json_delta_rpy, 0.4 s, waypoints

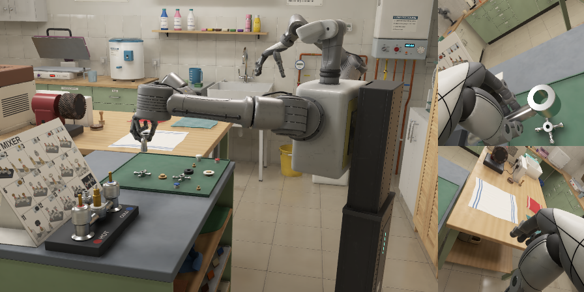R 446 -401 1237, 0 0 -100, 100 0 0, 104, tips 9 -10 133, 25 112 135, 7 113 135, -11 113 131. L 691 168 1031, 2 -1 -100, -80 -60 -1, 15, tips 16 -35 134, 25 -66 135, 6 -66 135, -11 -47 60. Base. Camera -352 1361 1464, 49 -82 -28, -86 -52 2

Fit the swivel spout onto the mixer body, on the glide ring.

{"right": {"position": {"x": -0.2, "y": 0.0, "z": 0.0}, "rotation": {"roll": -0.1, "pitch": -0.1, "yaw": 0.0}}, "left": {"position": {"x": -91.4, "y": 119.7, "z": 19.7}, "rotation": {"roll": 0.5, "pitch": 0.9, "yaw": 25.4}, "grip": 0.00, "thumb": {"thumb_x": -1.0, "thumb_y": -28.0, "thumb_z": -11.0}, "index": {"index_x": -1.9, "index_y": 14.6, "index_z": -5.0}, "middle": {"middle_x": 0.1, "middle_y": 12.7, "middle_z": -6.0}, "ring": {"ring_x": 0.0, "ring_y": 0.6, "ring_z": -0.1}}}
